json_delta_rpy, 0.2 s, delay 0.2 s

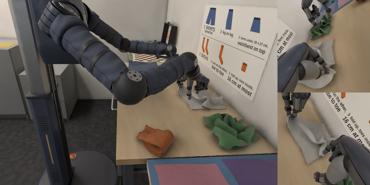R 610 -162 242, 9 5 -99, 81 58 10, 32, tips 15 14 124, 15 79 125, 6 43 75, -10 40 66, -21 39 59. L 616 36 200, 7 -23 -97, -28 93 -24, 0, tips 15 -44 125, 16 -60 126, 7 -45 62, -10 -43 56, -22 -42 51. Base. Camera 233 -889 624, 14 88 -45, 99 -14 4

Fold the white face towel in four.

{"right": {"position": {"x": 5.2, "y": 9.5, "z": -9.7}, "rotation": {"roll": -0.5, "pitch": 1.0, "yaw": 7.4}}, "left": {"position": {"x": -0.3, "y": 0.0, "z": 0.3}, "rotation": {"roll": -1.6, "pitch": -0.6, "yaw": -1.7}}}
